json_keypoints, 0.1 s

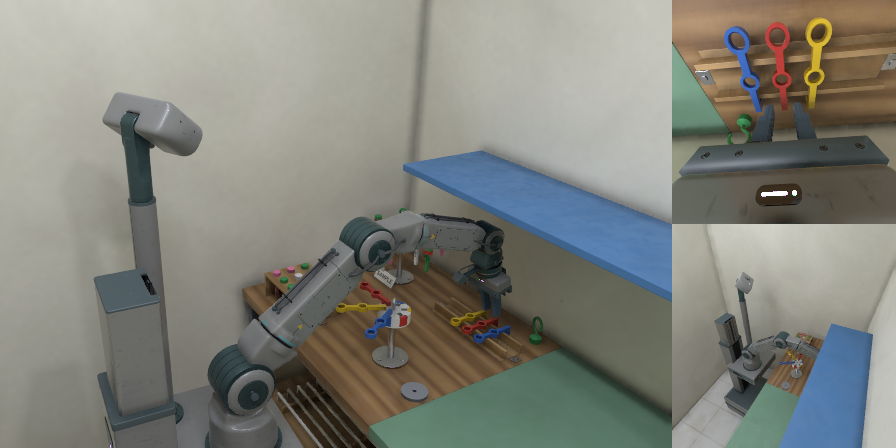R 758 43 73, 25 2 -97, -7 100 0, 26. Base. Camera -287 -1035 934, 43 81 -40, 89 -46 3
{"arm": {"points": [727.4, 41.0, 189.5, 759.6, 20.1, 73.5, 756.3, 66.0, 73.4]}, "base": [0.0, 0.0, 0.000]}

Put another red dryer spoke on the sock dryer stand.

{"arm": {"points": [732.7, 41.1, 181.6, 763.9, 20.4, 65.3, 760.6, 66.3, 65.4]}}
